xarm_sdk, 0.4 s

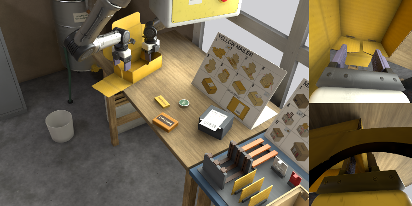R 460 6 39, 0 0 -100, 43 -90 0, 32. L 369 199 87, 1 1 -100, -90 -44 -1, 67. Base. Camera -1039 558 1059, 71 -27 -65, -35 -93 1
right.set_servo_cartesian([460.0, 5.5, 38.6, -180.0, -0.1, 25.7])
right.set_gripper_position(287)
left.set_servo_cartesian([369.3, 199.2, 87.0, -179.5, 0.1, -63.9])
left.set_gripper_position(607)
base.move(0.0, 0.0, 0.0)

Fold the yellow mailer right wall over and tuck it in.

right.set_servo_cartesian([462.0, -2.9, 40.7, -180.1, -0.1, 25.3])
right.set_gripper_position(123)
left.set_servo_cartesian([365.2, 198.3, 80.0, -179.7, 0.2, -64.0])
left.set_gripper_position(611)
base.move(0.0, 0.1, 0.0)
